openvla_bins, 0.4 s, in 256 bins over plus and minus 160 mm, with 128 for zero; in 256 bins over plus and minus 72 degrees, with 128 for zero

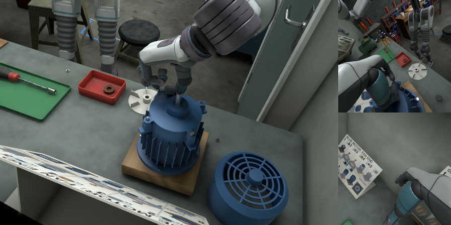R -411 -180 446, -12 67 73, -4 74 -68, 119, tips 21 -14 152, 30 130 154, 6 130 155. L -16 -48 646, -6 69 72, 90 36 -26, 2, tips 24 -42 133, 26 -75 135, 9 -55 79. Base. Camera 621, 12 -67 -73

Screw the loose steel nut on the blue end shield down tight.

128 128 128 128 128 128 255 128 128 128 128 128 128 128 128 128 129 126 125 133 99 99 5 128 128 128 128 128 128 128 128 136 128 128 128
